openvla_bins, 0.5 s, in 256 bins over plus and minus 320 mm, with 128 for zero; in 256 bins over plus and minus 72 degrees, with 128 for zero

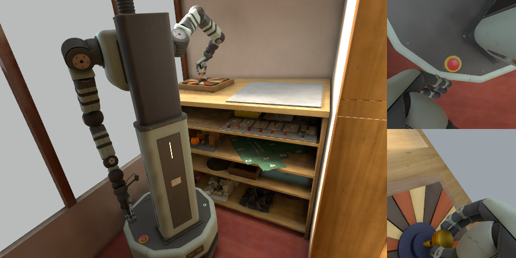R 59 -396 1474, 11 91 40, -90 -8 43, 23, tips 13 20 104, 20 55 105, 5 56 105, -8 36 47. L -279 400 963, 52 62 -58, 11 -73 -68, 81, tips 13 10 103, 18 -89 104, 3 -90 105, -11 -90 102. Base. Camera 1144, -10 -91 -40

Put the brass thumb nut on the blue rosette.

128 131 129 128 128 128 25 128 128 128 128 128 128 128 128 128 128 128 128 128 128 128 128 128 128 255 128 128 128 128 128 128 128 128 128 128 128 128 128 128 128
